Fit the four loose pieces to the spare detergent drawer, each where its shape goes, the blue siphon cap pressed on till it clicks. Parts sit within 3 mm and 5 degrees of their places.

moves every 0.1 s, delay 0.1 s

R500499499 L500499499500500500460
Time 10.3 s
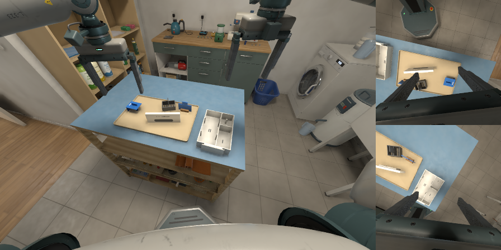C550 R553559358500600500600500509128e624507314 L437572354500600500400500491128e369517304

R506499493 L499502501500498500460
R515499485 L497505505500494500460
R527499474 L495511512500488500460
R539499464 L493516517500483500460
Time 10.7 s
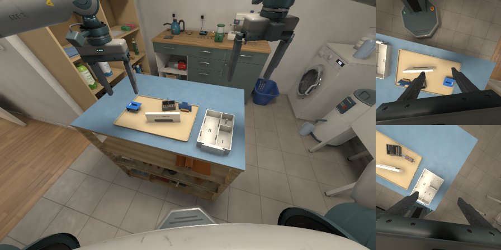C550 R555559356500600500600500509128e625508313 L436573355500600500401500488070e369517304

R547499457 L491520522500479500474
R552499453e545517456 L490523524500476500500
R553499451e544520453 L489523526501475500500
R554499450e542521450 L488525526501475500500
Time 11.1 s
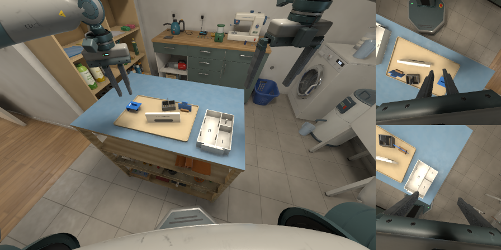C550 R569559344500600501600500509128e637512302 L433579362500600499406500467029e369520306

R553499450 L488525526501475500500
R552499451 L488524526501475500500
R546499456 L488524526501475501500
R538500464 L489524527501475500500
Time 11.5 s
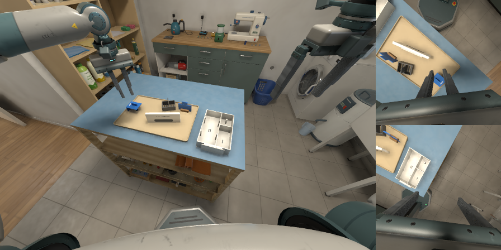C550 R585559330500600501600500509128e650519286 L430587370500600499418500443029e371524308

R526499475 L488524527501475500500
R514499485 L488525527500475500500e511509511
L488525526500475500500e512510512
L488525526500475500500
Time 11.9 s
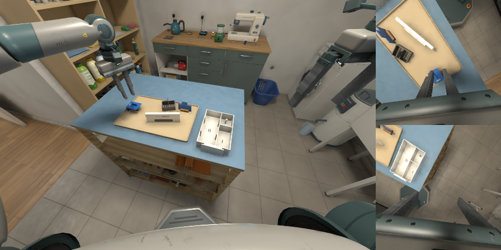C550 R593559322500600500600500509128e656526277 L427595379500600499436500423029e373528311

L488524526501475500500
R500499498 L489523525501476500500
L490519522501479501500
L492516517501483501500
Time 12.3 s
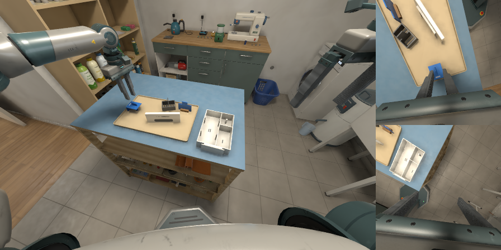C550 R593559322500600500600500509128e656526276 L423602387500600499458500409029e376531315

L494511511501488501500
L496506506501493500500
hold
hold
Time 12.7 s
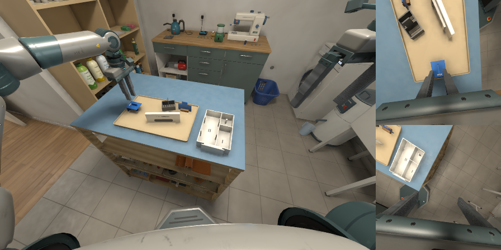C550 R594559322500600500600500509128e656526276 L422606391500600500470500405029e379533317

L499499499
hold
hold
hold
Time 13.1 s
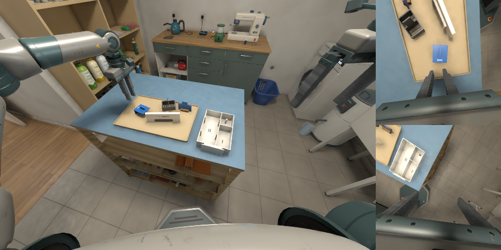C550 R594559322500600500600500509128e656526276 L422606391500600500470500405029e379533317

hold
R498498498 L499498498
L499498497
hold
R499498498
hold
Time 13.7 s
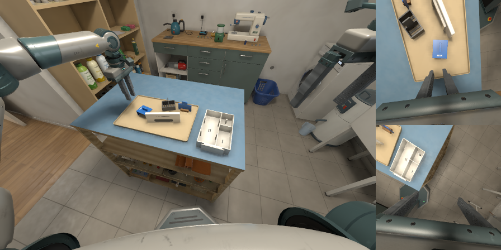C550 R593559322500600500600500509128e656526276 L422606390500600500470500405029e378533317

hold
L501499498
L509499493
L520499487
L533500479
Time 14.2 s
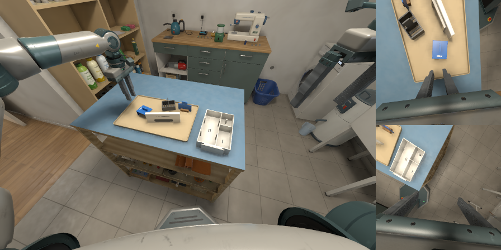C550 R593559322500600500600500509128e656526276 L423606390500600500470500405029e378533316

L542500474
L541500474
L535499478
L522499486
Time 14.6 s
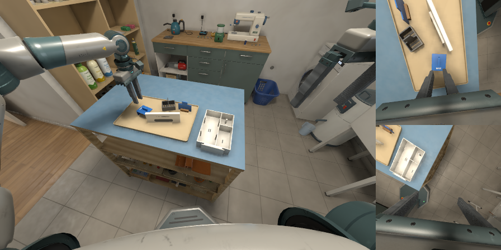C550 R593559322500600500600500509128e656526276 L434606383500600500470500405029e379532317

hold
L504499496
hold
hold
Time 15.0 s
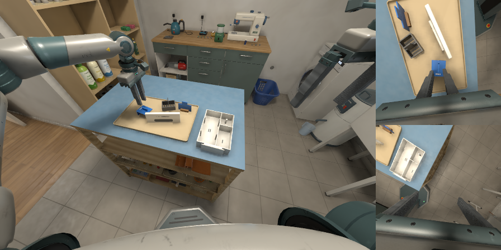C550 R593559322500600500600500509128e656526276 L439606380500600500470500405029e381532318

hold
L499500498500503500500
L499501499500507500500
L499502498500512500500e503499502
L500503498500514500500
L500508498500513500500
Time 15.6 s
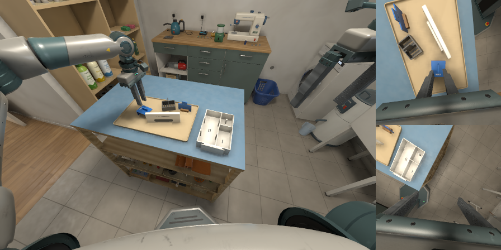C550 R593559322500600500600500509128e656526276 L439606380500600500465500406029e381532318

L500515498500510500500
L499523499500507500500
L499528499
L499528499
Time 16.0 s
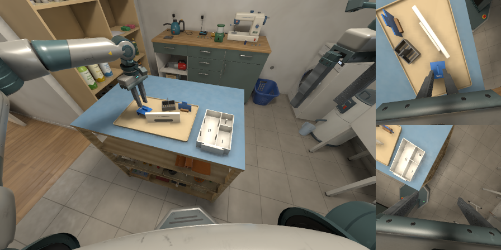C550 R593559322500600500600500509128e656526276 L439610380500600500454500411029e381533318

L499524499
L499516499
hold
hold
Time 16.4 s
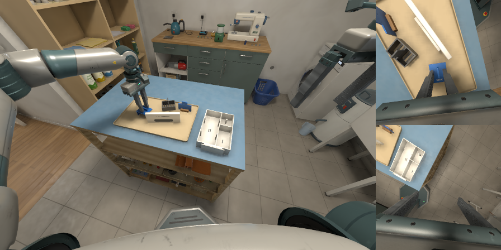C550 R593559322500600500600500509128e656526276 L439618380500600500452500412029e381537319

hold
hold
L500499499500500500471
hold
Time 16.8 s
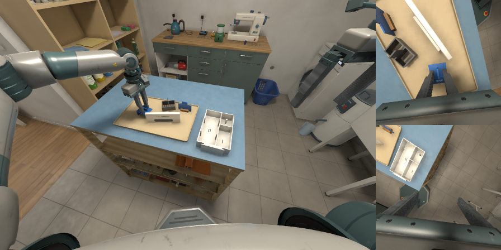C550 R593559322500600500600500509128e656526276 L439619380500600500452500412029e381538319

hold
hold
L499497499
L499486499
L499471499
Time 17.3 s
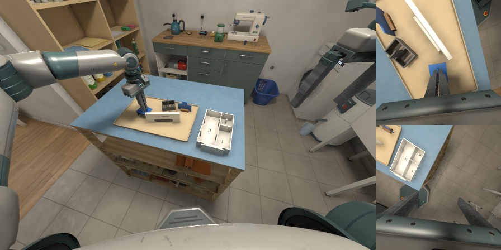C550 R593559322500600500600500509128e656526276 L439619380500600500452500412004e381538319

L499454499
L501442498500499500500
L511441497500495500500
L523448495500489500500
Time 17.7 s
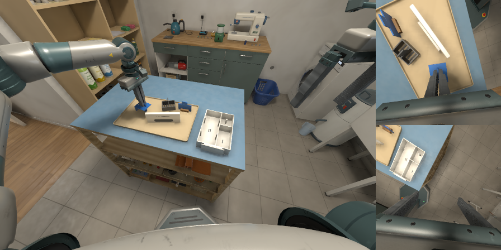C550 R593559322500600500600500509128e656526276 L439608380500600500452500412004e381533318

L537464493500483500500e525476509
L547480492500478500500e530483513
L554492490500476500500e535487516
L557497490500475500500e538491517
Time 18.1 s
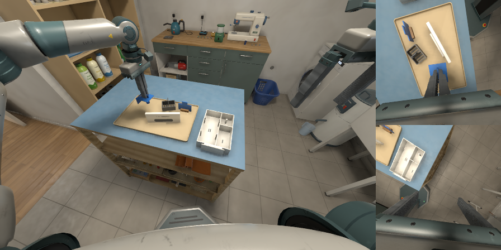C550 R593559322500600500600500509128e656526276 L448595379500600500466500406004e387525320

L557499490500474499500e539493517
L557499490500474499500e541493516
L557500490501474499500
L558500490501474499500
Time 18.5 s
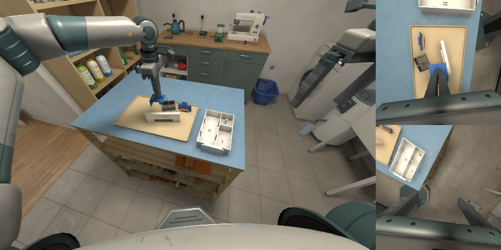C550 R593559322500600500600500509128e656526276 L465595376499600500492500400004e398522325

L558500490501473500500
L558499490500473500500
L558499490500473500500
L557499490500474499500
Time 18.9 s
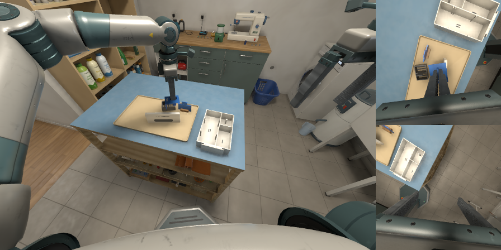C550 R593559322500600500600500509128e656526276 L483595374499600500520500402004e411520329

L557499490501474499500
L557500490501474499500
L558500490501474500500
L558500490500474500500e556497502
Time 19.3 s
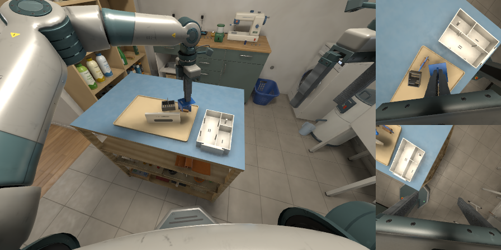C550 R593559322500600500600500509128e656526276 L501595371500600500546500411004e426518331

L558500490500474500500
L557499490500474499500
L557499490501474499500
L557499490501474499500
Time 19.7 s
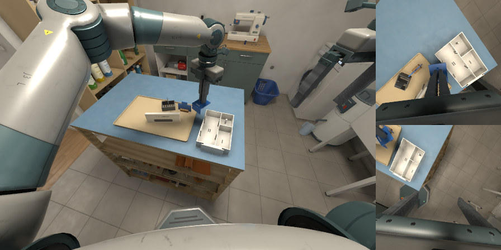C550 R593559322500600500600500509128e656526277 L519595368499600499569500428004e443517332

L557499490501474500500
L557500490501474500500
L555502490501475500500
L551507491501477499500
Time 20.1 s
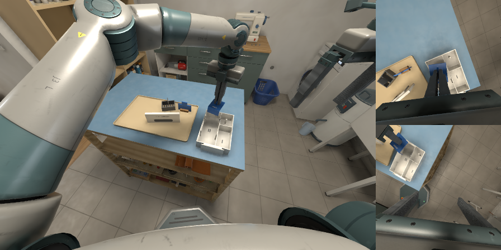C550 R593559322500600500600500509128e656526277 L536595366499600500586500449004e460518330

L537514493501483499500
L523521495501489499500
L510518497
hold
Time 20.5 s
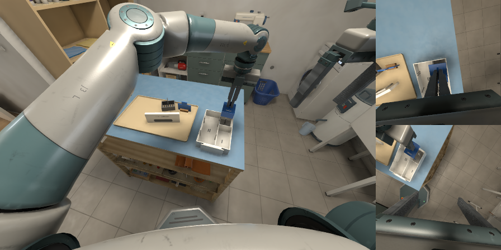C550 R593559322500600500600500509128e655526277 L549599364499600500595501468004e472521327

hold
L500500498500500500500
hold
hold
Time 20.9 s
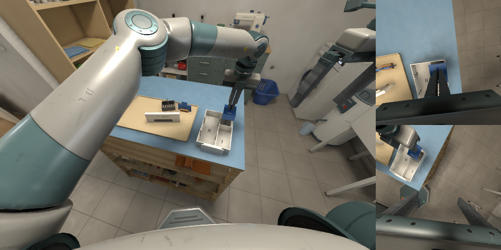C550 R593559322500600500600500509128e655526277 L551602364500600501595500470004e474523327

hold
L498499499
hold
hold
hold
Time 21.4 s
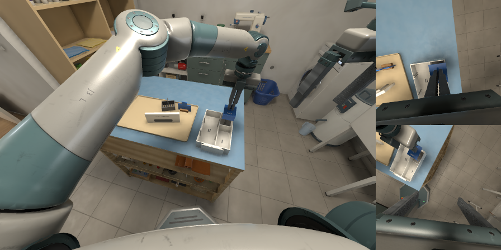C550 R593559322500600500600500509128e655526277 L551602364500600500595500470004e474523327

L498503497
L497508496
L497512496
L497514497
L498514498
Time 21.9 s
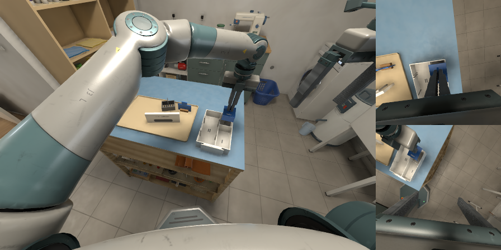C550 R593559322500600500600500509128e655526277 L550604363500600500595500470004e473524328

L499514498
L499514498
L499515498
L499516498
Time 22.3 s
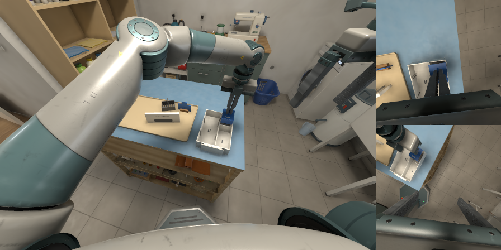C550 R593559322500600500600500509128e655526277 L550609363500600500595500470004e473526328

L499516498
L499517499
L499516499
L499513499
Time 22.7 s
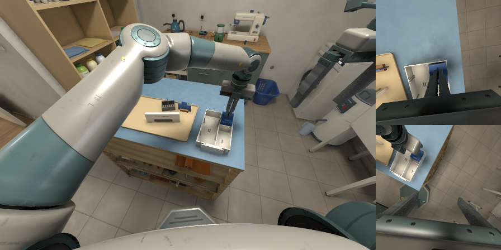C550 R593559322500600500600500509128e655526277 L550614363500600500595500470004e473529329

L499511499
L499509499
L499510499
L499510499
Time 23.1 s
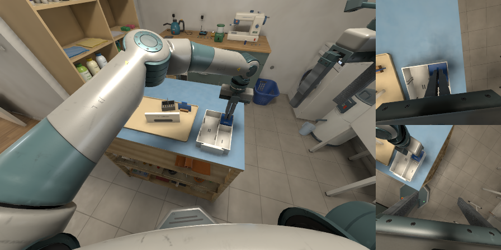C550 R593559322500600500600500509128e655526277 L550618363500600500595500470004e474531329

L499511499
L499512499
L499512499
L499512499500500500500
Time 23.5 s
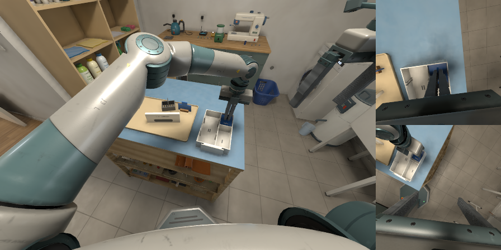C550 R593559322500600500600500509128e656526277 L550619363500600500595500470004e474533330

L499511499
L499506499
L499500499
L499497499
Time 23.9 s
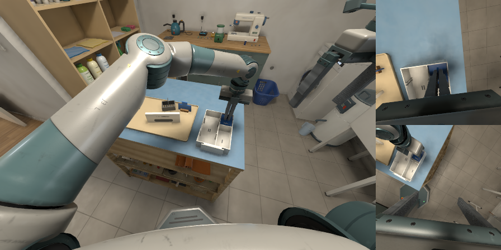C550 R593559322500600500600500509128e656526278 L550619363500600500595500470004e474533330

L499495499
L498494499
L498494498500500500500
hold
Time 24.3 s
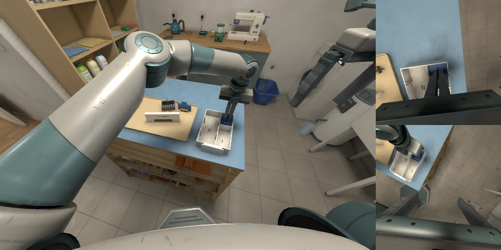C550 R593559322500600500600500509128e655526277 L550619363500600500595500470004e473532329

hold
hold
hold
L499501498
L499503498
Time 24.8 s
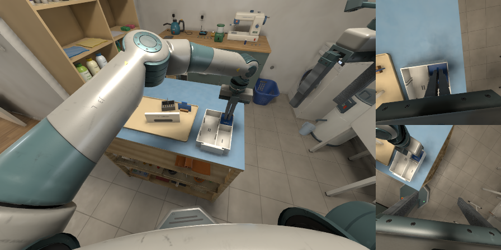C550 R593559322500600500600500509128e655526277 L550618363500600500595500470004e473531329

hold
hold
L499500499
hold
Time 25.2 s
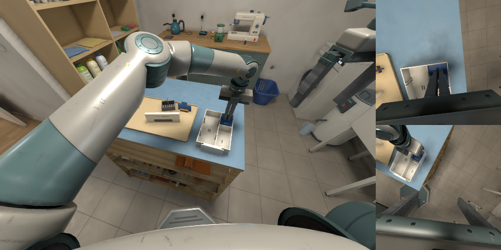C550 R593559322500600500600500509128e655526277 L550619363500600500595500470004e474532329

hold
hold
hold
L498500499
hold
hold
L498500499500500500524
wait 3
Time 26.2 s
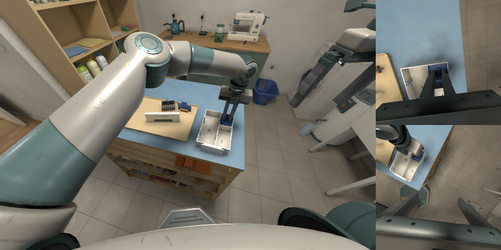C550 R593559322500600500600500509128e655526277 L550619363500600500595500470029e473532329

L499497499
L499486498
L498472499
L492457502500499500500
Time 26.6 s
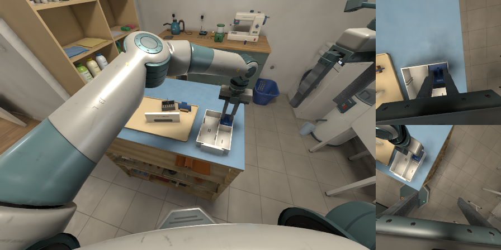C550 R593559322500600500600500509128e655526277 L550618363500600500595500470028e473532329

L483449505500497500500e488470497
L466458512500495500500
L450473518500492500500
L438489523500491500500
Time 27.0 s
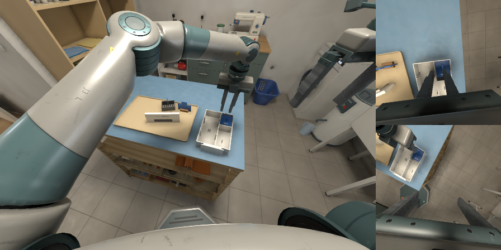C550 R593559322500600500600500509128e655526277 L544605365500600500596500473028e469524329

L433497526500490500500
L431501526499489500500
L430502526499489500500
L430502526500489500500
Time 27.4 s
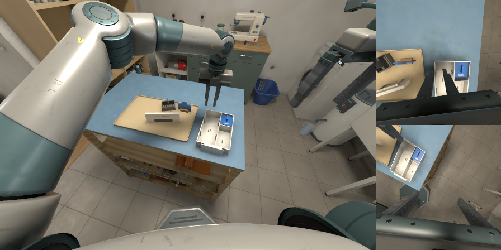C550 R593559322500600500600500509128e656526277 L525604373500600500599500483028e453520331

L430502526500489500500
L430502526500489500500
L430503527500489500500
L430503527500489501500
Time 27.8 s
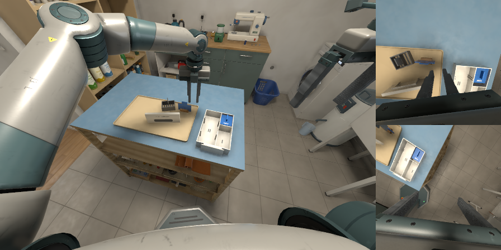C550 R593559322500600500600500509128e656526277 L504605382500600500600500495028e437520333

L430503526500489501500e462504497
L431502526500490501500
L434502524500490500500
L444501520500492500500
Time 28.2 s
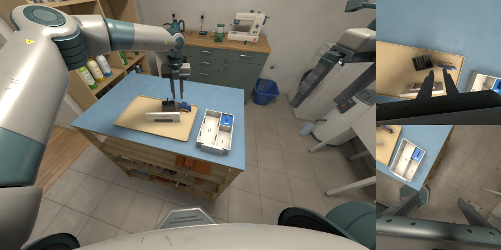C550 R593559321500600500600500509128e656526276 L483606390500600500600500506028e424521332

L456502515500493500500
L472501509
hold
L494499501
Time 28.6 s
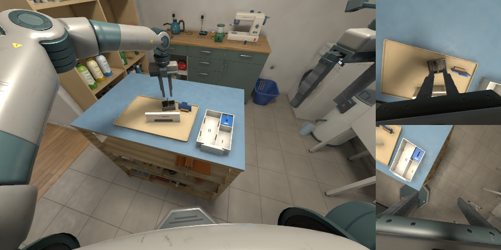C550 R593559321500600500600500509128e656526276 L470606395500600499599500513028e416523331

hold
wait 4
L500498499
hold
hold
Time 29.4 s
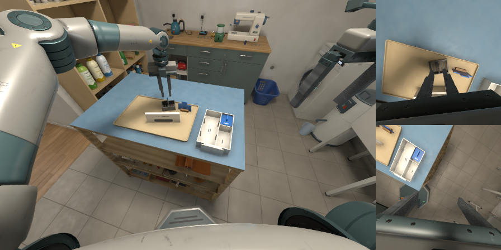C550 R593559321500600500600500509128e656526276 L469606395500600499599500514028e416523331

hold
L500507498
L500515498
L500524498
L500528499501500500500
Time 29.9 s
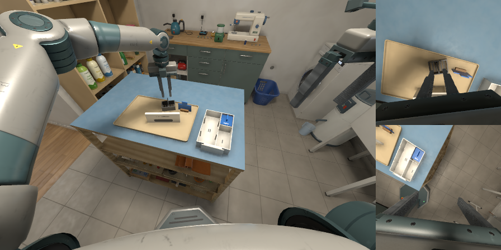C550 R593559321500600500600500509128e656526276 L470608395500600499599500514028e416524331

L500527499
L499523499
L499515498
hold
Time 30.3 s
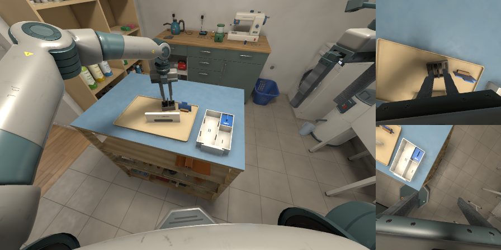C550 R593559321500600500600500509128e656526276 L470616395500600500599500514028e416528332

hold
hold
hold
L499499499500501500471
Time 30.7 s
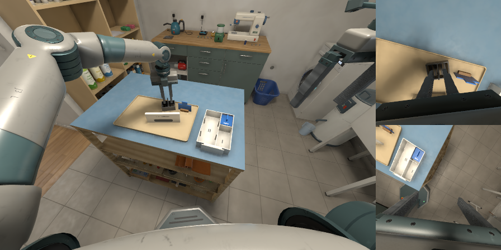C550 R593559321500600500600500509128e656526276 L470618395500600500599500514028e416529332

hold
hold
hold
L499497499
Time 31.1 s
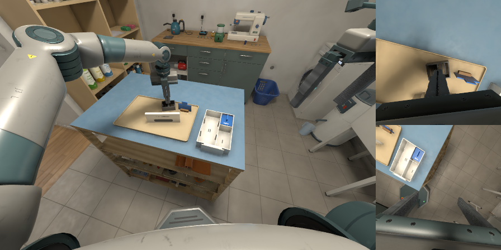C550 R593559321500600500600500509128e656526276 L470618395500600500599500513002e416530332

L499485499
L499469499
L499451498
L501439496
